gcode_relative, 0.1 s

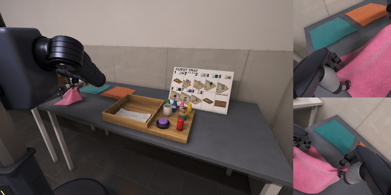R 545 93 144, 6 7 -100, 98 -21 4, 0, tips 13 39 124, 21 53 125, 6 45 62, -10 43 56, -22 42 51. L 606 228 36, -19 -32 -93, -86 52 0, 27, tips 15 -17 124, 15 -76 126, 7 -43 74, -10 -40 66, -21 -39 60. Base. Camera -449 -551 534, 90 6 -43, 6 -100 -2

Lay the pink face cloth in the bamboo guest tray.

T2 G91 G1 X-0.3 Y-0.5 Z-0.8 A0.0 B0.0 C0.0 S21.2
T2 M100 (thumb) -0.1 -1.9 0.0
T2 M100 (index) 0.0 2.9 0.0
